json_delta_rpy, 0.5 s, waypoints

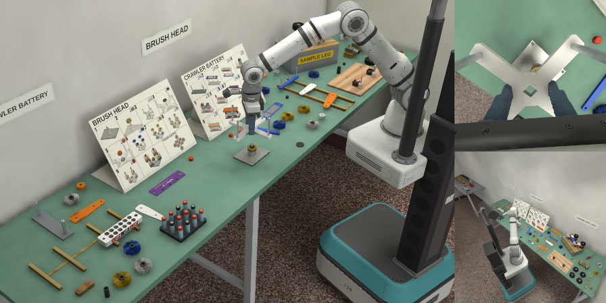R 320 543 140, 0 1 -100, 89 -46 0, 51. Base. Camera -1015 1604 1239, 66 -48 -58, -58 -81 0

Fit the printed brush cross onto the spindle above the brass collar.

{"arm": {"position": {"x": 8.9, "y": -19.0, "z": -57.7}, "rotation": {"roll": -0.5, "pitch": -0.1, "yaw": -0.3}, "grip": 0.41}}
